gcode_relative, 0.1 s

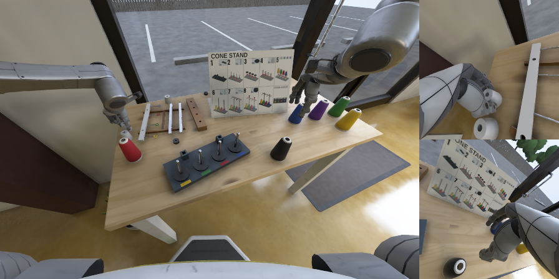R 523 -302 203, 0 -1 -100, 98 -17 0, 60, tips 12 12 134, 26 89 136, 7 89 135, -11 43 71. L 631 388 29, 0 0 -100, -58 -81 0, 28, tips 15 -28 134, 25 -73 135, 7 -73 135, -11 -44 64. Base. Camera 134 -1 476, 67 -1 -74, -2 -100 0

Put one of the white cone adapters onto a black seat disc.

T1 G91 G1 X0.0 Y0.0 Z0.0 A0.0 B0.0 C0.0 S60.6
T2 G91 G1 X0.1 Y0.0 Z5.0 A0.0 B0.0 C0.0 S13.4
